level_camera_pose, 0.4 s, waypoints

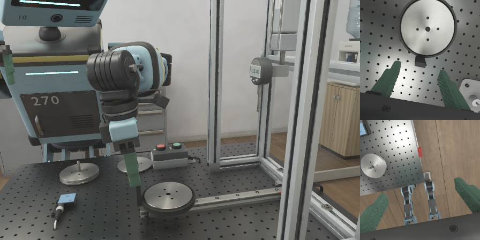R -488 94 674, 0 100 0, -98 0 -21, 110. L -100 263 506, 12 99 2, 21 0 -98, 62. Camera 1225, -1 29 96, 100 2 0
R378523419500600500402500479110 L475566377512599502521500402062

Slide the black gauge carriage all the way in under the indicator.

R378524419 L470574375517598504521500402000
